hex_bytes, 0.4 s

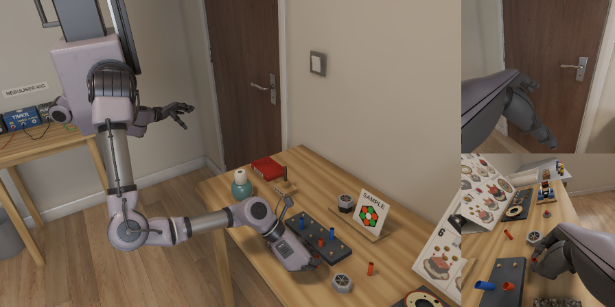R 160 712 627, 61 72 34, 26 22 -94, 0, tips 15 35 124, 21 55 126, 5 44 66, -12 41 58, -27 38 53. L -258 594 1394, 76 65 9, -22 38 -90, 96, tips 15 12 123, 26 -105 124, 5 -106 125, -16 -106 122, -40 -102 103. Base. Camera 753, -5 50 87, 99 10 0

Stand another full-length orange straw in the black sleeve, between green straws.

79469460A72583C90CFE9800800800800800800800800800800800800800800800800800800800800800000800800800800800800800800800800800800800800800800800800
